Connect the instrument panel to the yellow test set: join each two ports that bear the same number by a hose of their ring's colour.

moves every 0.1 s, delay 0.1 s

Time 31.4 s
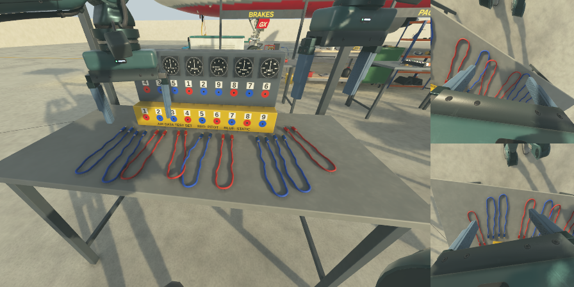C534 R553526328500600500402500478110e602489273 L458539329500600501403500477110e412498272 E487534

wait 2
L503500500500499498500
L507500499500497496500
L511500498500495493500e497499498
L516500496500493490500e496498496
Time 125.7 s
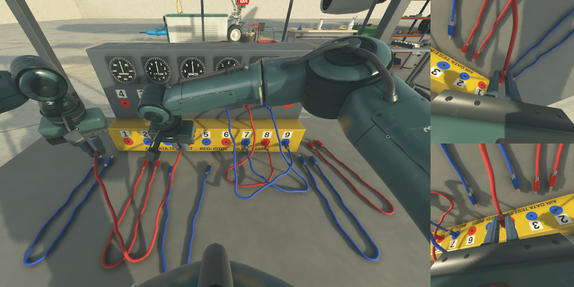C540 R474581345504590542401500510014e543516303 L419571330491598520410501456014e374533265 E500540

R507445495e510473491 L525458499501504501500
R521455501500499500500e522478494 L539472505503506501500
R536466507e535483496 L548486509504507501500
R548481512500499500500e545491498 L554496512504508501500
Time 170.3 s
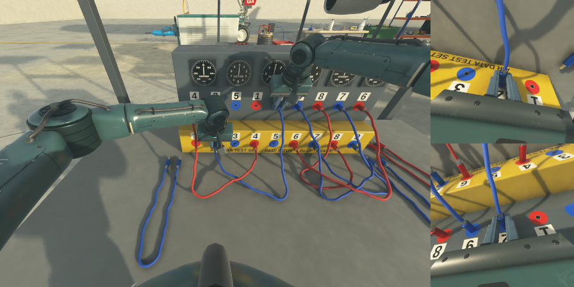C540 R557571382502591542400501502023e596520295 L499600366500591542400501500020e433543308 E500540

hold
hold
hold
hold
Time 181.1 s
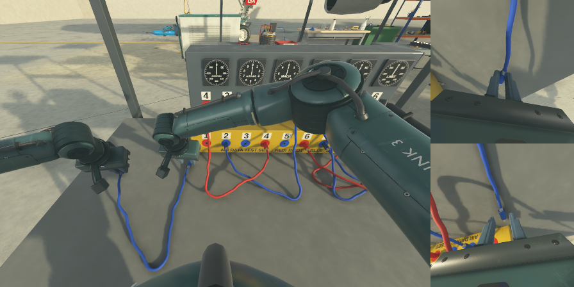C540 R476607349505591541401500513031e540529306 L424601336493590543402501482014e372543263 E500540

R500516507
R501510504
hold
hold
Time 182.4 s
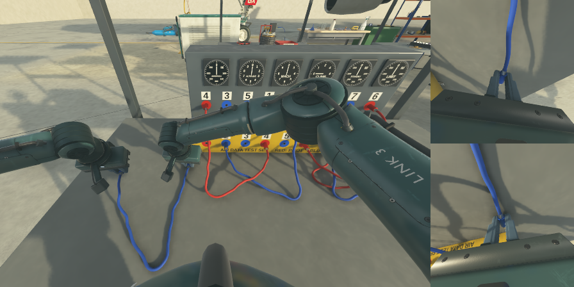C540 R476612352505591542401500512014e539532306 L424601336493590543402501482014e372543263 E500540

R500466495e504477498 L500497499
R500450494e507469496 L500484496
R500446493e508468494 L500469494
R500443493 L502458493
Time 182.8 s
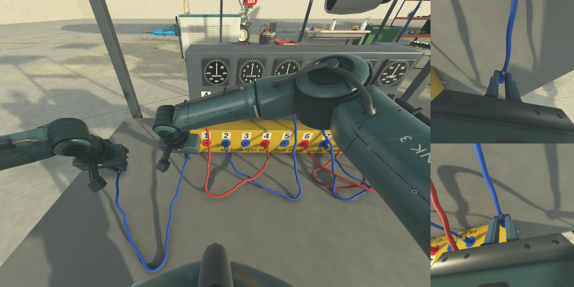C540 R476594349505591542401500512014e542521305 L424595335493590543402501482014e372541262 E500540

R500442492 L506452494500501501500
R502444492 L516454502500502501500
R507446493e510473490 L527461512499503500500e514482529
R521454496500499500500e523473491 L537471521499503500500
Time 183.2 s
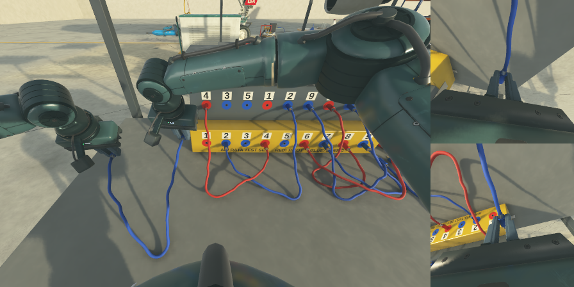C540 R477571346505591542401500512014e546509301 L430576335494590543401501485014e374535267 E500540

R536464497500498500500 L542480526500503500500
R549481500499497500500 L544485529501504500500
R555493501499497500500 L545486530501504500500
R557499502500497500500e556498492 L544487530500504500500
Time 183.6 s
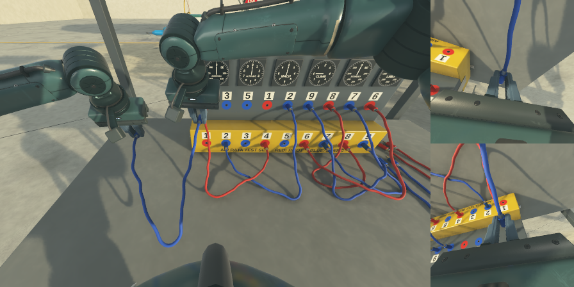C540 R493561346503591542400500509014e559504299 L446569345496590543401501489014e384531280 E500540

R557500502500497499500e553499488 L543487529500504500500
R557502502500497499500e552504486 L543486529501504500500
R554508502499497500500e549510486 L544486528501504500500
R546521505500497500500e541515489 L544486529501504500500
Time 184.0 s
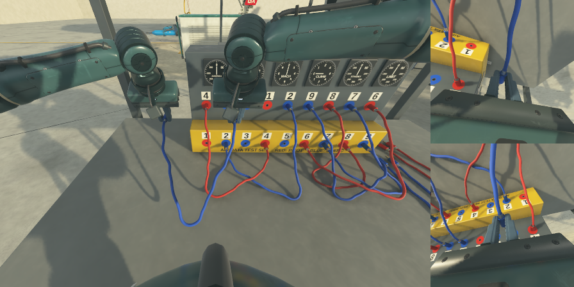C540 R519562347501590543400500504014e587505293 L466563359498590543400500495014e404526297 E500540

R535536507e529520495 L542486528501504500500
R520549508e513523504 L534489523501503500500
R508554509e502524510 L525492517500502499500
R501556509500499500500e496525513 L514496510
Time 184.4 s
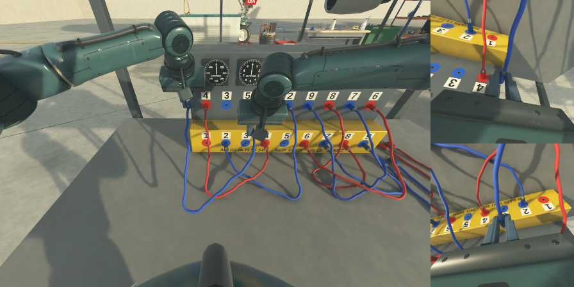C540 R529580350501590543400500502014e594514294 L481558369500590543400500500014e420523303 E500540

R499554508e493525513 L505498504500501500500
R500545507e493523511 L500500500
R500534505e494517508
R499519503
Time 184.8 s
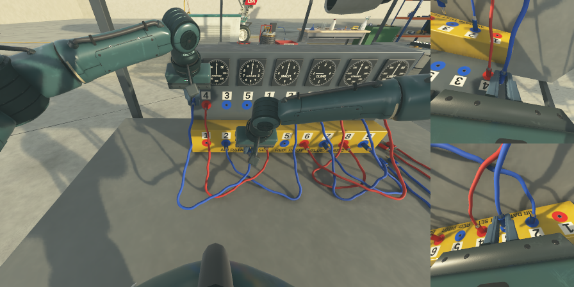C540 R529600353501590543400500501014e592523298 L482558370500590544400500501014e422523304 E500540

hold
R500500500
hold
hold
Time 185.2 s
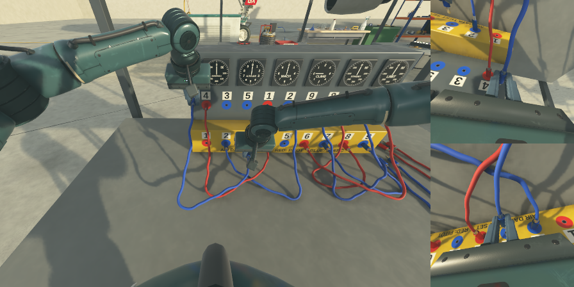C540 R529601353500590543400500501014e592524299 L482558370500590543400500500014e422523304 E500540

hold
hold
hold
R501500505
R501500510499500500500
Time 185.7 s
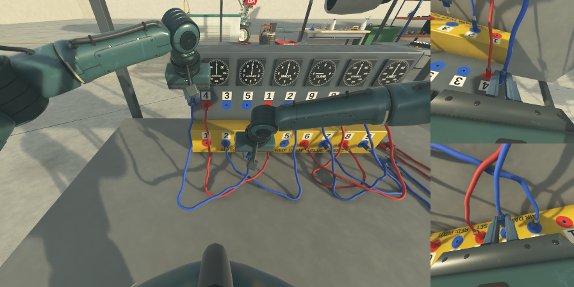C540 R529601354500590543400500501014e592524299 L482558370500590543400500500014e422523304 E500540

R500501512
R500500511
R500500509
R500500508
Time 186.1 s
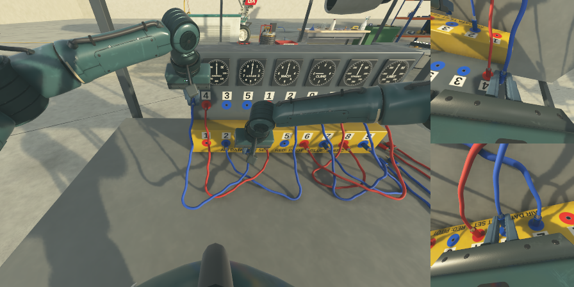C540 R529601358501591542400500501014e590525300 L482558370500590543400500500014e422523304 E500540

R499500506
R500500505
R500499505
R500500505
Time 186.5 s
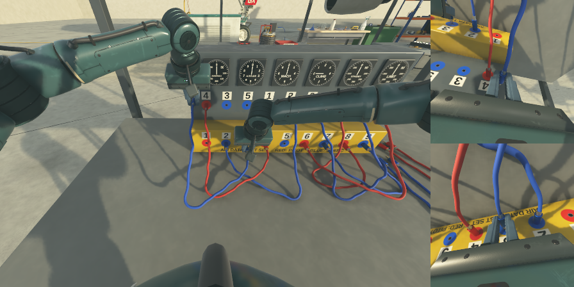C540 R529602361501591542400500501014e590526300 L482558370500590543400500500014e422523304 E500540

R500500506
R500500505
R500500505
hold
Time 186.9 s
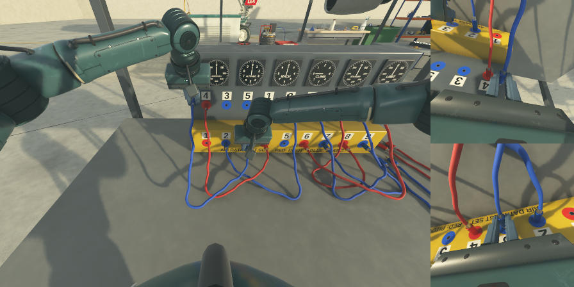C539 R529602362501591541400500501014e589526301 L482558370500590544400500500014e422523304 E500540

hold
R500500507
R500500511
R500500512
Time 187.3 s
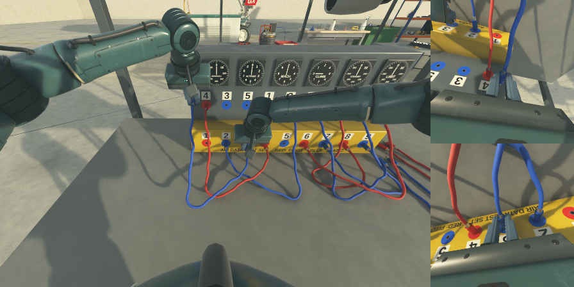C540 R529602363501591541400500501014e588527301 L482558370500590544400500500014e422523304 E500540

R500500512502500500500
R500500514
R500499516
R500499517
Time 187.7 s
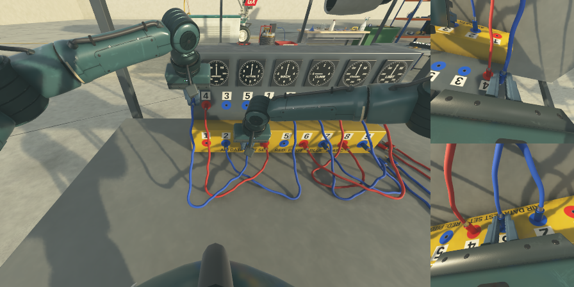C539 R529602365501592540400501502014e587527302 L482558370500590544400500500014e422523305 E500540

R500499516
R500499516
R500499517
R500499518
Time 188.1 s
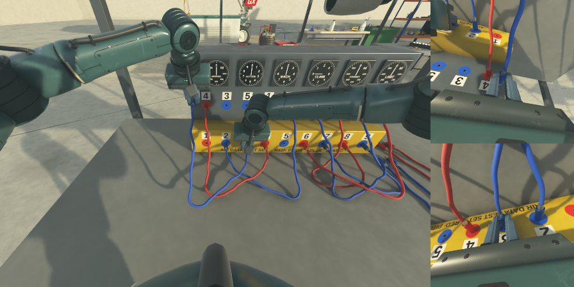C539 R529602366501592539400501502014e586528303 L482557370500590544400500500014e422523305 E500540

R500499519
hold
hold
R500499514
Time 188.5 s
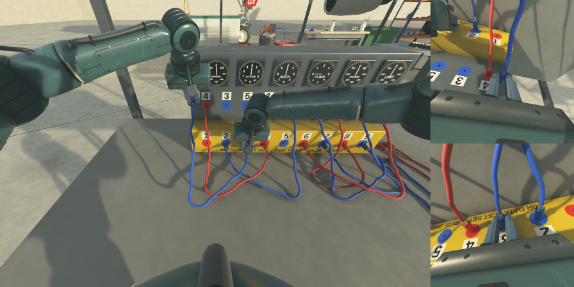C539 R529602366501592538400501501014e586528303 L482557370500590544400500500014e422523305 E500540

R500499508e501496499
R500499503
R500499500504500500514
R500499499
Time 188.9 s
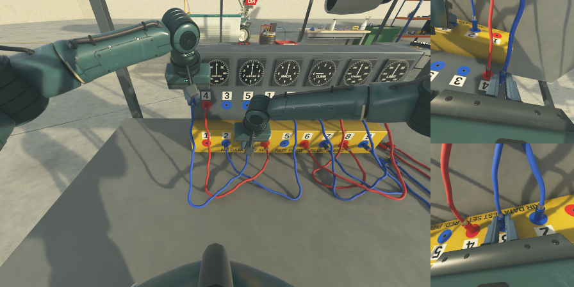C540 R529602364501591541400501502016e587526301 L482558370500590543400500500014e422523304 E500540

hold
R500500500
hold
hold
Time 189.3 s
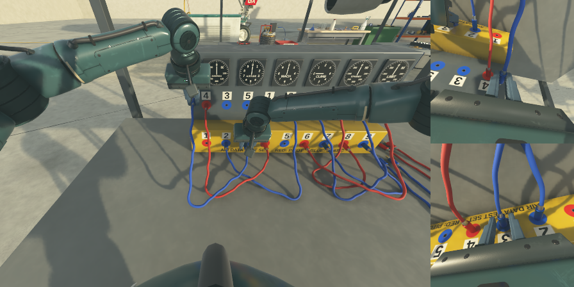C540 R529602364501591542400501501028e588526301 L482558370500590543400500500014e422523304 E500540

hold
R501487493 L514501501
R503473487 L529502502
R510462482 L542503502
R517460481e522477481 L546505502501500499500e540499506
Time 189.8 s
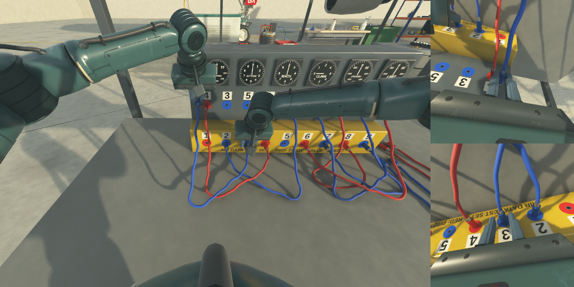C540 R530594361501591542400501501028e592522298 L490558370500590543400500500014e431523306 E500540

R524459483e526478477 L546511502e539502504
R529461484e528483475 L540517502e536506503
R532463485e529488473 L527523501
R533463486e528490472 L514523500
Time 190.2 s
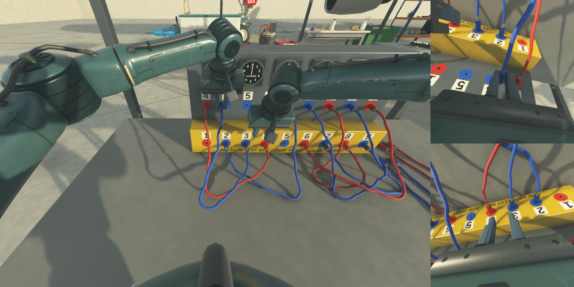C540 R541577354501590543400500501028e603514288 L507564371501590544400501500014e445525307 E500540

R532463486 L505514500
R530465486 L501505500
R526472488
R519479492
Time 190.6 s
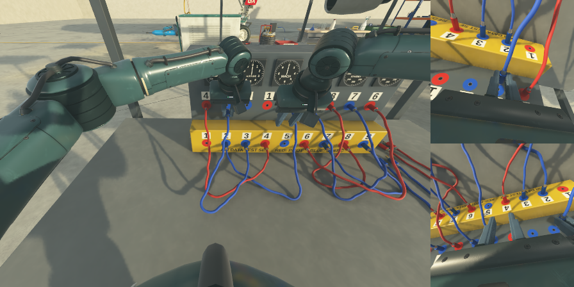C540 R554562348501591542400500501028e613512277 L510569371501590544400501501014e446527308 E500540

R511488496
hold
hold
hold
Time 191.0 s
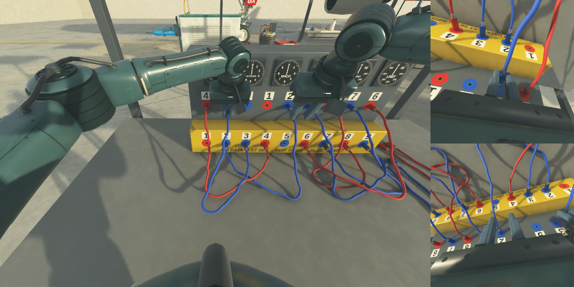C540 R558558346501591542400501501028e615512275 L510569371501590544400501500014e446527308 E500540

hold
hold
hold
L500500505
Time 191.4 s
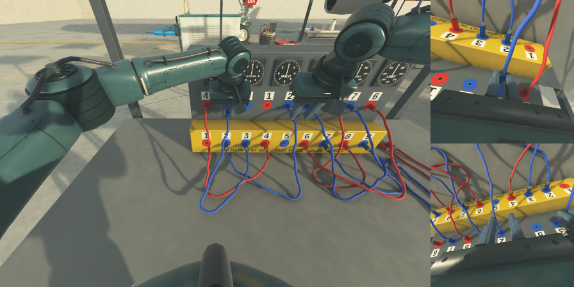C540 R558558346501591542400501502028e615512275 L510569371501590544400501500014e446527308 E500540

L500499510499500500500
L500500512
L500500511
L501500509
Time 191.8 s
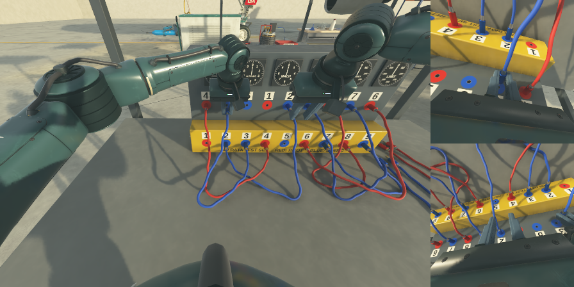C540 R558558346501591542400501502028e615512275 L509569376501590543400501500014e449528308 E500540

L500500508
L500500506
L500500505
L501499505
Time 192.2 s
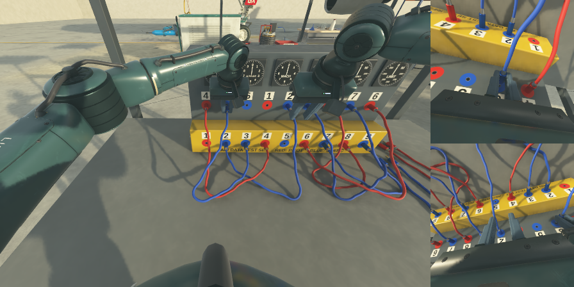C540 R558558346501591542400501502028e615512275 L509569378501590543400501500014e452528307 E500540

L501500505
L500500505
L500500505
L500500504
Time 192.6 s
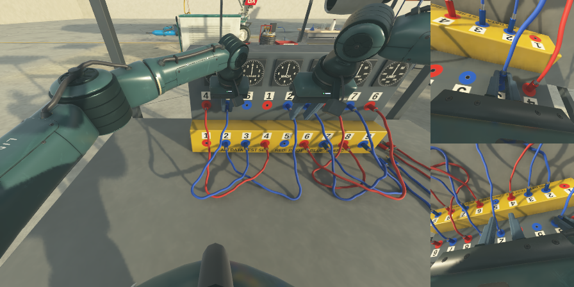C540 R558558346501591542400501502028e615512275 L510569380501590543400501500014e454529307 E500540

hold
L500500503
hold
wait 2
L500500506
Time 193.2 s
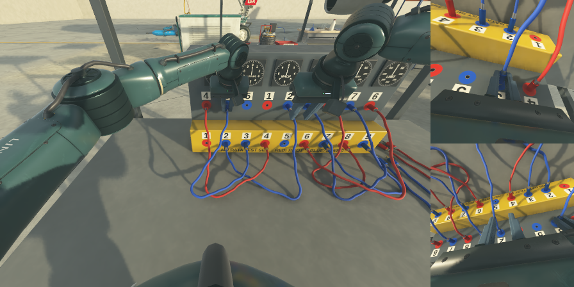C540 R558558346501591542400501502028e615512275 L510569380501590543400501500014e454529307 E500540

L500500509
L500500511
L501500511
L501500512
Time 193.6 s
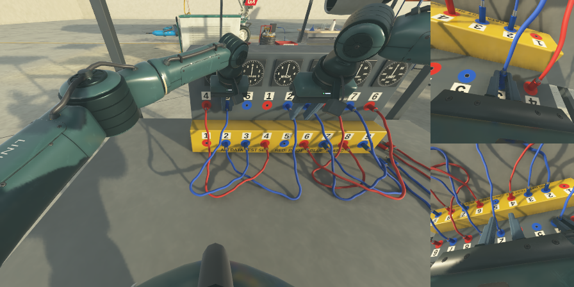C539 R558558347501591542400501502028e615512275 L510569383501591541400501500014e458529307 E500540

L501500514
L500500515
L500500514
L501500514
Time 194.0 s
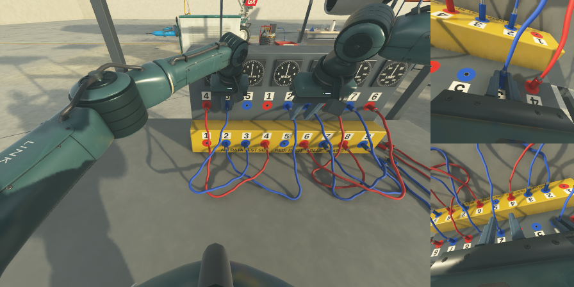C539 R558558347501591542400501502028e615512276 L510569384500592540400500500014e461530307 E500540

L501500516
L501500517
hold
hold
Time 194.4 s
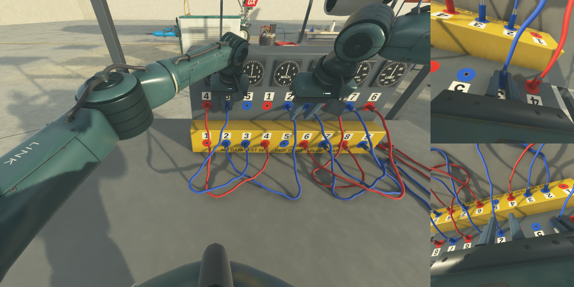C539 R558558347501590543400501502028e615512276 L510569384500592539400500500014e463530307 E500540

L501500517
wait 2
L501500513
L501500508
L501500503
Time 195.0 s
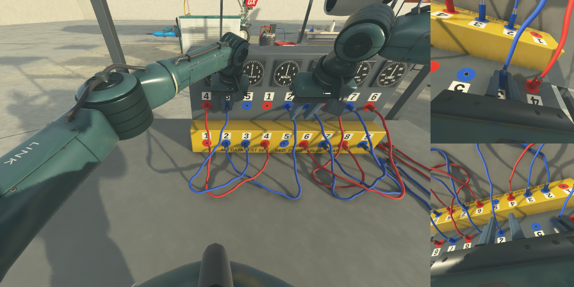C539 R558558347501591542400501502028e615512276 L510569384500592540400500500014e461530307 E500540

L501500500504501499514
L501500499
hold
hold
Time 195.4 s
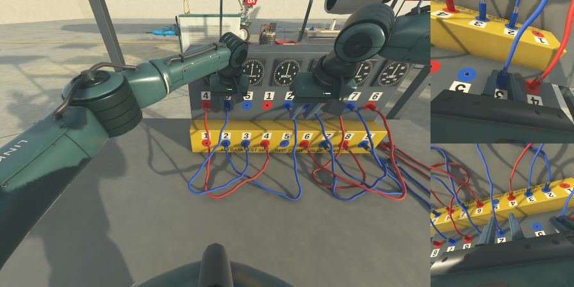C540 R558558346501591542400501502028e615512275 L510569383501590543400501501028e457529307 E500540

hold
hold
hold
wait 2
L500487496
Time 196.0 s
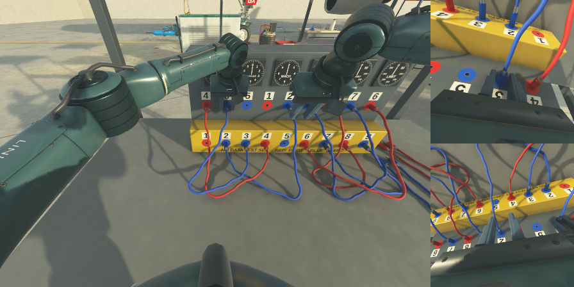C540 R558558346501591542400501502028e615512275 L510569383501590543400501501028e456530307 E500540

L500475491
L499469479e484479498
L499473468
L499481460
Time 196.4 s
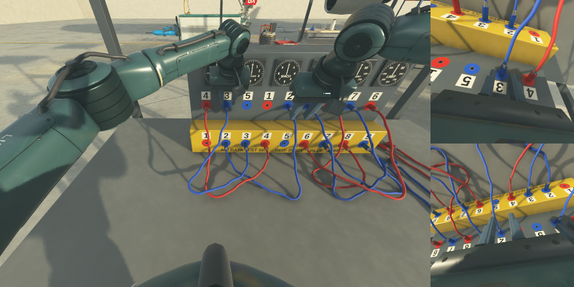C540 R558558346501591542400501502028e615512275 L509559377501590543400501501028e451522306 E500540

L499489457
L499495462
L499497471
L500499484
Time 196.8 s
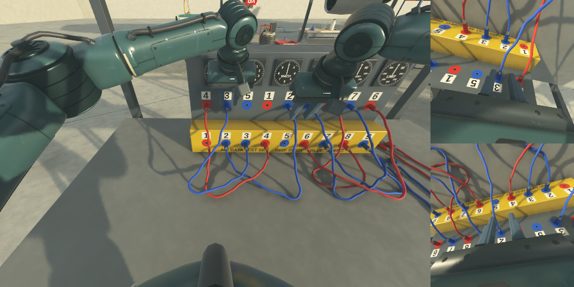C540 R558558346501591542400501502028e615512275 L509555361501590544400501501028e442520306 E500540

hold
hold
L500500500
hold
